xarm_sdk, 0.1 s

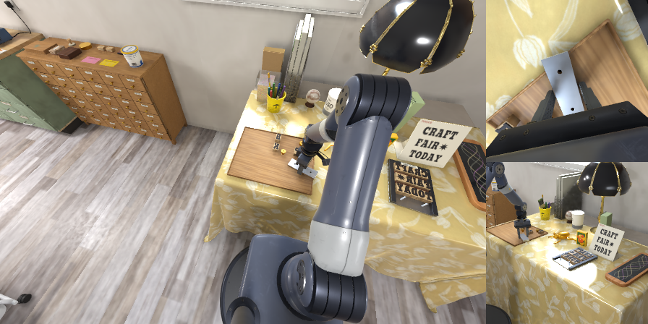R 522 23 26, -1 -5 -100, -93 37 -1, 50. Base. Camera 10 172 751, 54 15 -83, 26 -96 0
arm.set_servo_cartesian([522.4, 23.1, 25.7, -179.6, -3.2, -111.8])
arm.set_gripper_position(385)
base.move(0.0, 0.0, 0.0)

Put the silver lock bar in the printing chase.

arm.set_servo_cartesian([522.3, 23.3, 25.4, -179.6, -3.2, -111.8])
arm.set_gripper_position(247)
base.move(-0.1, -0.2, 0.0)
